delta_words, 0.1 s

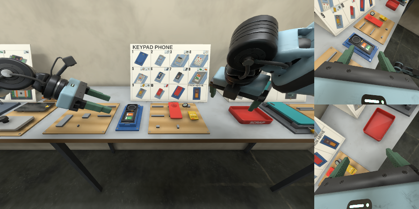R 257 198 307, 38 84 39, 71 0 -71, 109. L -180 213 308, 74 60 31, 39 0 -92, 71. Base. Head 0 35. Camera 317, 0 58 82, 100 0 0

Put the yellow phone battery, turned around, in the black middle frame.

R left 26 down 5 away 11 tipnear 1 cw 13 tipleft 2 close 39 L left 26 up 3 near 5 tipnear 1 ccw 14 tipleft 1 open 39 B500500500 E499500
